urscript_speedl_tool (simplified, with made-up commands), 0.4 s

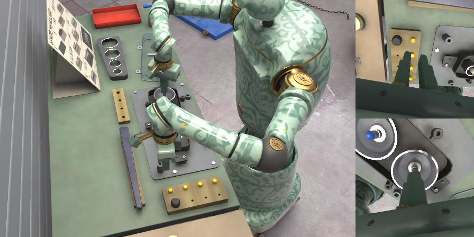R -47 987 1106, 0 100 0, -94 0 35, 0. L -32 910 694, 0 100 0, -10 0 99, 15. Base. Camera 1083, 0 72 69, 100 0 0

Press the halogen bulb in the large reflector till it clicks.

right: speedl(in_tool([-0.001, 0.000, 0.026, 0.00, 0.01, 0.00]), a=5)
right: rq_move(255)
left: speedl(in_tool([0.000, 0.000, 0.000, 0.00, 0.00, 0.00]), a=5)
left: rq_move(221)
set_base([0.000, 0.000, 0.000])
